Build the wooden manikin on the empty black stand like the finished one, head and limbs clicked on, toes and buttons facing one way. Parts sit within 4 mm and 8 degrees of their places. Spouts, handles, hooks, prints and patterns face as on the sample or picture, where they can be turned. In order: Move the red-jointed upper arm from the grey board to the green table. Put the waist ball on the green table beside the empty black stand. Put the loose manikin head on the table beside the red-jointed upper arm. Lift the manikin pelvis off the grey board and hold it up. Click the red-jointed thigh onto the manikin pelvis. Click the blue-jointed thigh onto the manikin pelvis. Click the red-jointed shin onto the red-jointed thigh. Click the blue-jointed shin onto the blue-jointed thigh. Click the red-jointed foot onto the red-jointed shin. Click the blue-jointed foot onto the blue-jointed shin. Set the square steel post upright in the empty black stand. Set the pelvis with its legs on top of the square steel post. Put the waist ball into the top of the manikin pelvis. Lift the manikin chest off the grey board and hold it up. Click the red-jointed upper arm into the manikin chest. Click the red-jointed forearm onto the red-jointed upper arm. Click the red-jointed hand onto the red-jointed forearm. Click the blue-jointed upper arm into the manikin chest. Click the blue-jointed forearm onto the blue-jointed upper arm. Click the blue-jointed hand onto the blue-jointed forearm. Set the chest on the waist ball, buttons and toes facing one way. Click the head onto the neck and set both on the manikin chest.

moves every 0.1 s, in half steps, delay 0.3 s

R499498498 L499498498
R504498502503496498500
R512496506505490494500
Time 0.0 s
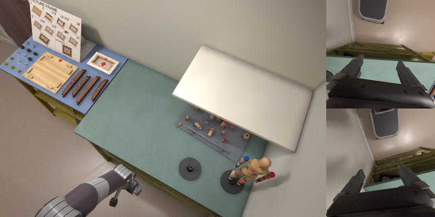C564 R506764220500600499418500557094e491648186 L459765287500600500418500557094e432655251

R523490515510482490500 L489498495503502498500
R534484527514474485500 L475496493508508497500
R540480535517470483500 L466490497514516495500
R541478539519470481500 L467484506521524495500
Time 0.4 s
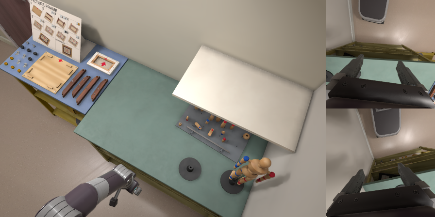C564 R508763221502600501415501553094e491647185 L459765287501600500418500557094e432655252

R539474543519470479500 L476478515525528494500
R538470546519470479500 L486474518527530493500
R538466546519470479500 L495470521525530494500
R536462546519472479500 L501468522525530494500
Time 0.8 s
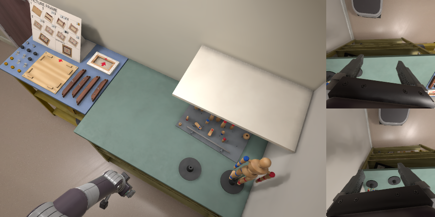C564 R516760229512598515406506535094e492647183 L453763288505599511426496567094e427651248

R533460545521472478500 L506466523527530493500
R531456546520472476500 L511464522527530493500
R531452546518472477500 L514460519525530494500
R530448548518472477500 L517458520528530494500
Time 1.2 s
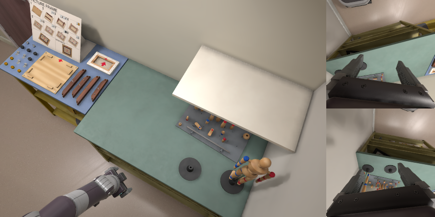C564 R524753239521592532403517515094e491646181 L452757293514595528442485580094e422647243

R526450546518472477500 L517458520528528494500
R523446545518472474500 L520456518528528494500e491480491
R522442544518474474500 L522454514526530496500
R521438542518474474500 L524454512526530496500
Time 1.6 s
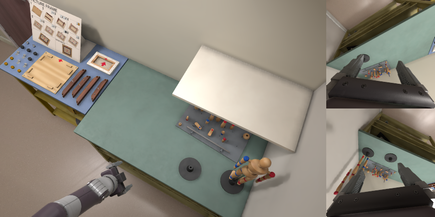C564 R530744250527583548405532498094e492645180 L455749297525587541459471587094e419644238

R515438541518474474500 L527452510528528494500
R511436539518474474500 L529448509528528494500
R510434537517474473500 L528448504528528494500
R509432536517474473500 L530446503529530496500
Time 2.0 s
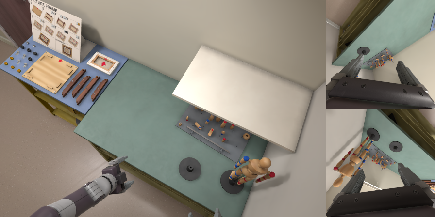C564 R535731260530569566416552484094e492643178 L461739301539576552478453585094e416640235

R505432534517474473500 L530446500529528496500
R501432532516474474500 L530444498529528496500
R498432528514476472500 L530444493529528496500
R497430527516476471500 L531442492531528495500
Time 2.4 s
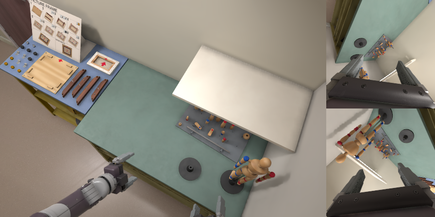C564 R536719268529556577429567478094e491642177 L467729302551565557492438578094e414639232

R493430525516476471500 L532442489530528493500
R491432521516476471500 L531442488528528494500
R489432518516476471500 L530442483529526496500
R486432515515476469500 L529442482531526495500
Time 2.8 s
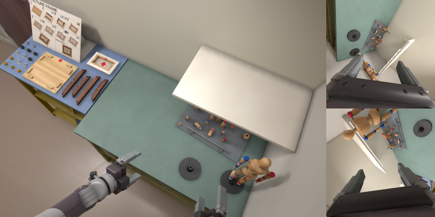C564 R536705274524542587449582474094e491641176 L473718301564551558505423563094e412638228

R485432513515476469500 L528442477531528495500
R481432511513476471500 L528442474531528495500
R479436508513476471500 L527442473531526495500
R477436506513478471500 L525444470531526495500
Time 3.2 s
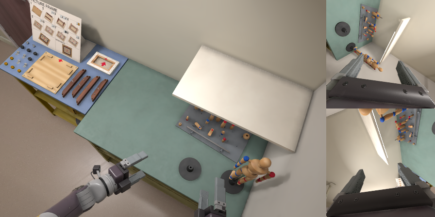C564 R534691278515529595472593477094e491640174 L479706298576537554513411544094e410637225

R475440503515478469500 L524444468531526495500
R474440502514476468500 L524444465531526495500
R472442498512476469500 L522444462531526495500
R470444497512478469500 L519446459533526494500
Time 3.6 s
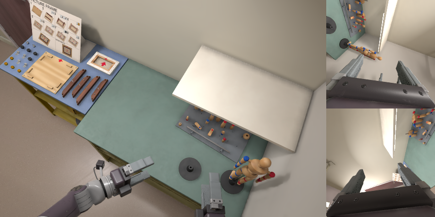C564 R530678281504517598496598483094e490640172 L485694293586524545516403520094e408637222

R470446492512478469500 L518446457533526494500
R470450490512478469500 L517448455530526493500
R469452488511476467500 L516448454530526493500
R466454487511476467500 L513452453533526494500
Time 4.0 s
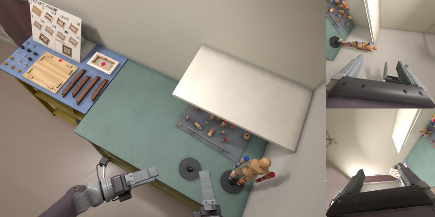C564 R523665280489508599523597494094e490639171 L490682284594510531513401491094e406636218

R465458483511478467500 L512452452533526494500
R464460481511478467500 L509454451531526492500
R465462479508478467500 L507456448531526492500
R466466477508478467500 L504458448531524492500
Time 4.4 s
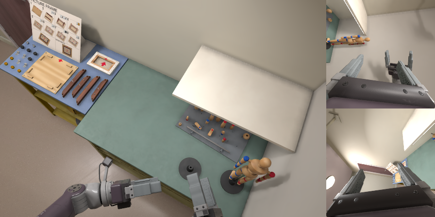C564 R518657278476505597542590506094e489638170 L493673276599502517507405470094e405636217

R468470476508478467500 L502460449531524492500
R468472474508476467500 L501462447531526492500
R468476474506478468500 L498464447530526493500
R470480472505478466500 L497466448530526493500
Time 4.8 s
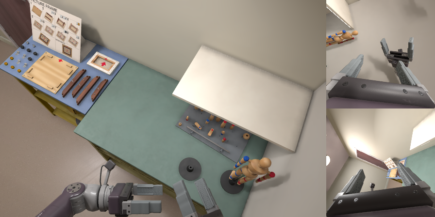C564 R511650274463507592561577519094e489637168 L495664265600495499495414449094e404635215

R469482468505478466500 L496466446531526492500
R471484467505478466500 L494470448531526492500
R473486466504478465500 L491472447531528492500
R477490465503478466500 L489474451530528493500
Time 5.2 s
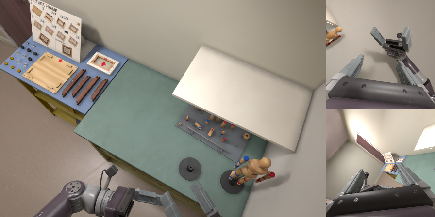C564 R505645269451513586573559533094e488637167 L495657255598493480481428433094e403635214

R479492464501478467500 L488476452529526492500
R480494462501478467500 L487476455529526492500
R481496460500478466500 L485478456530528493500
R483498460500478466500 L485482459530528493500
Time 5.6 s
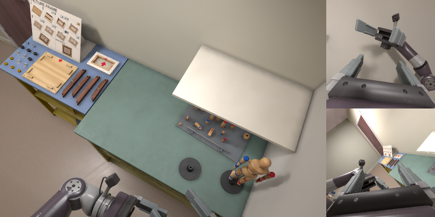C564 R500643262442524578579540547094e487636166 L493652244592495460464445424094e403635213

R485500462499478464500 L485482462530526493500
R487502462497480465500 L484482465530526493500
R489502464496482468500 L483484470530528493500
R490504470496482471500 L484486472530528493500
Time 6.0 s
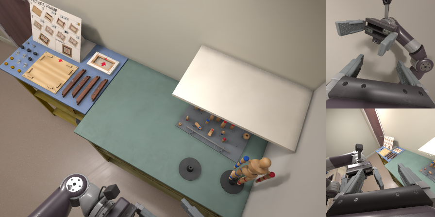C564 R496642254438539569578520559094e486635165 L491648235582501443447464423094e404635214

R491504481498486477500 L489486478528528494500
R491506491498492484500 L492486486528528494500
R493504497499496491500 L502486496526526496500
L512486503524522495500
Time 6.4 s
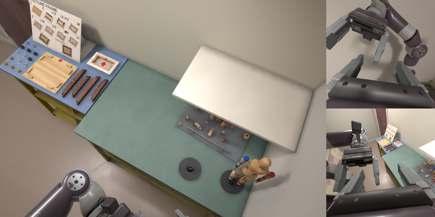C564 R494643247441555559572502569094e486635164 L487644229568513428429486431094e406635217

L520490510518516497500
L520492510510508497500
L515494507
hold
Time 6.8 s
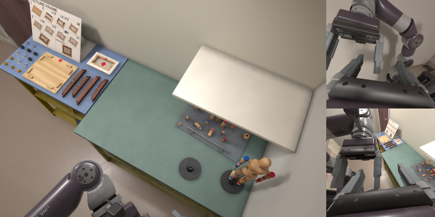C564 R493644247442558558571500571094e485635164 L489642229556525421419499441094e412635224

hold
hold
hold
hold
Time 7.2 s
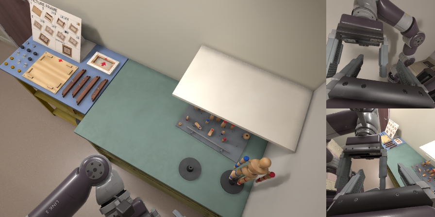C564 R493644247442558558571500571094e485635164 L492641230556526421418500442094e414636226

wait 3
L496498498
B505503501
B513508503
B522515504
R498502514 B530520506
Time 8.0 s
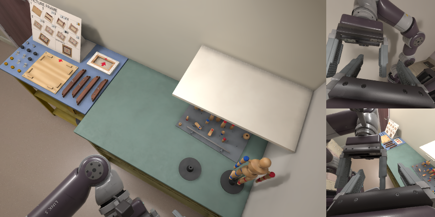C564 R493644247442557558571500571094e485635165 L491641230556526421418500442094e414636226

B538525507
B544529509
B549533510
L500498500 B554536511
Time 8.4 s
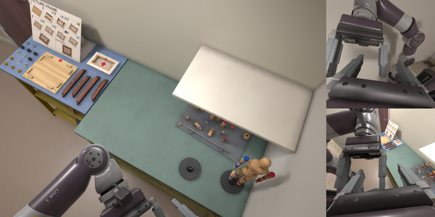C564 R493644255442557558570500571094e486635175 L491641239557526422419501441094e414636235

B557538511
B560539512
B560540512
B559539512
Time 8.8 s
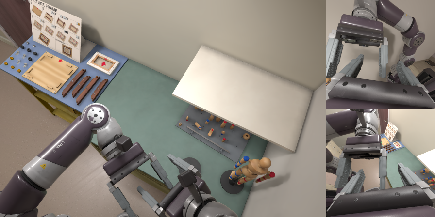C564 R490644286440557555568500574094e486635207 L489641269559526424421500439094e412636265

B557538511
B553535510
B547531510
B542528509
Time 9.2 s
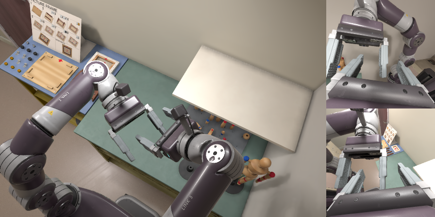C564 R488644314438558553565500576094e485635231 L487641298562526426423500436094e410636287

B535523507
B528519505
B519513504
B511507502
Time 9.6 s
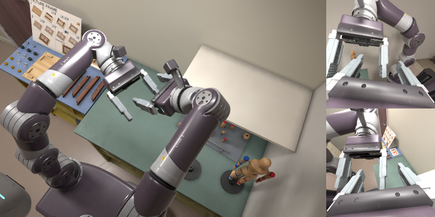C564 R484644340437558551563500578094e484635257 L483641324564526427425500434094e407636310

hold
hold
hold
hold
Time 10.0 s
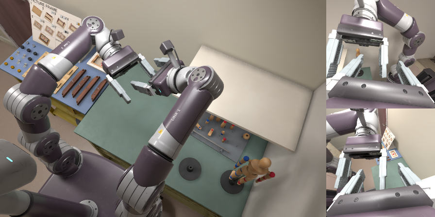C564 R482644352436558551562500578094e483635268 L482641336565525428426500433094e405636321

hold
hold
hold
hold
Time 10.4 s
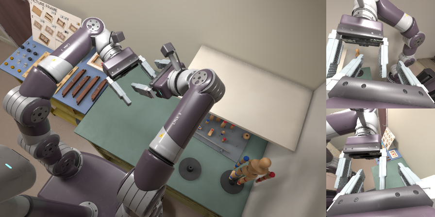C564 R482644350436557551562500578094e483635268 L482641333564526428425500433094e406636321

hold
R498500497 L498500497
R499508498e500508500 L499508498e500508500
R497516499e500518500 L498518501e500518500
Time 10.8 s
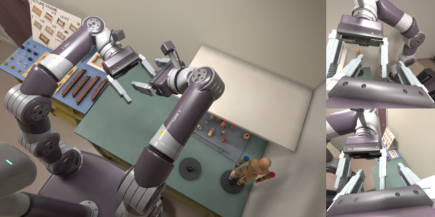C564 R482644351436558551562500578094e483635268 L482641335565526428426500433094e406636321

R499526498e501530502 L499526498e500530500
R499534498e501538502 L499534498e500538500
R499544498e500544500 L499542498e500544500
R499550498e499544498 L499550498e500546500
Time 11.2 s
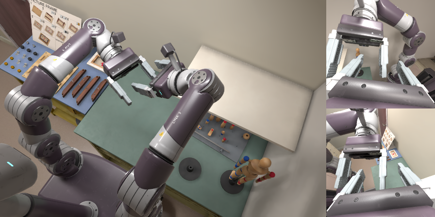C564 R482646351436558551562500578094e483637268 L482643334565526428426500433094e406637321

R499552498e498544497 L499552498e499544498
R499550498e499544498 L498550497e499544498
R499544498e500544500 L497544499e500544500
R499542498e500544500 L497542499e500544500
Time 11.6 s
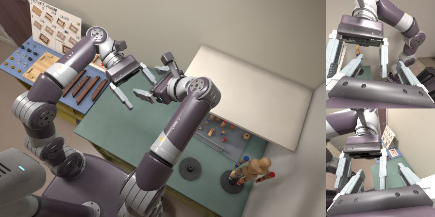C564 R482655351436557551562500578094e483645268 L482652334565526428426500433094e406646321

R497542499e500544500 L499542498e500544500
R497540499e500544500 L499540498e500544500
R499542498e500544500 L499540498e500544500
R499544498e500544500 L499544498e500544500
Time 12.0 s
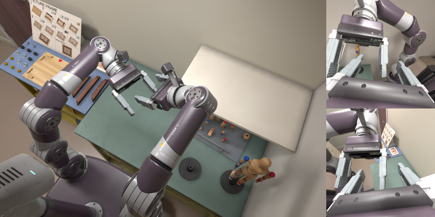C564 R482665351436557551562500578094e483654268 L482662334565526428426500433094e406655321

R499542498e500544500 L499542498e500544500
R499542498e500544500 L499542498e500544500
R499540498e500544500 L499540498e500544500
R499542498e500544500 L498542497e500544500
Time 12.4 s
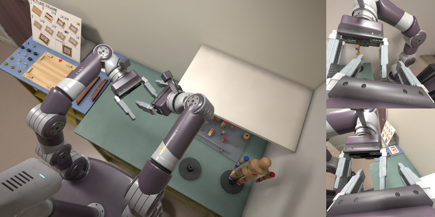C564 R482674351436557551562500578094e483663268 L482671334565526428426500433094e406664321

R499542498e500544500 L498544497e499544498
R499544498e500544500 L497544499e500544500
R498542497e500544500 L497542499e500544500
R497542499e500544500 L499542498e500544500
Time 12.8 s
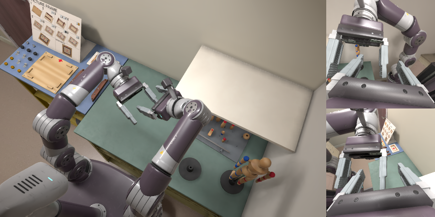C564 R482683351436557551562500578094e483672268 L482680334565526428426500433094e406673321

R497542499e500544500 L499542498e500544500
R499542498e500544500 L499542498e500544500
R499540498e500544500 L499540498e500544500
R499542498e500544500 L499542498e500544500
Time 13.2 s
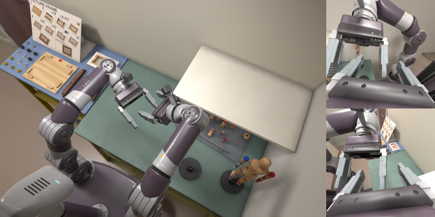C564 R482692351436557551562500578094e483682268 L482689334565526428426500433094e406683321

R499542498e500544500 L499542498e500542500
R499538498e501544502 L499538498e500542500
R499530498e502542503 L499530498e501542502
R499520498e502532503 L497520499e501534502
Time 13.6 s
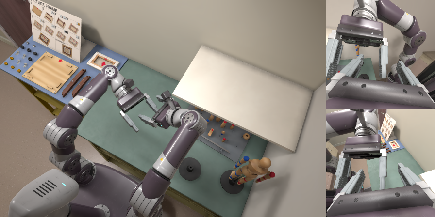C564 R482701351436557551562500578094e483691268 L482698334565526428426500433094e406692321

R499512498e501518502 L497512499e500518500
hold
hold
hold
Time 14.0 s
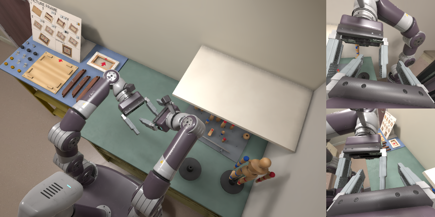C564 R482708351436558551562500578094e484699268 L482705334565526428426500433094e406700321

hold
R500520491498502497500
R502544483495504496500
R512574477494508494500e477496467
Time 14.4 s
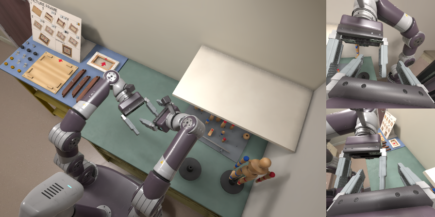C564 R482709351436557551562500578094e484700268 L482706334565526428426500433094e406700321

R525596479493512492500e477492467 Le499496498
R536608487493516492500e483492478 Le500500500
R545610495493518495500e493494492 Le500506500
R554606502493520495500
